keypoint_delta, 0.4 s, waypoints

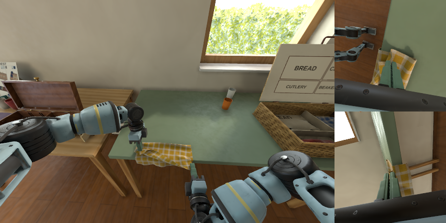R 116 524 240, 1 18 98, -1 98 -18, 2. L -141 512 332, 3 97 -24, 4 24 97, 1. Base. Head 3 39. Camera 541, 0 63 78, 100 0 0

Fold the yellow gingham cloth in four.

R500500500500504499500495501 L498485466502503544502512551 B501500500 E503500
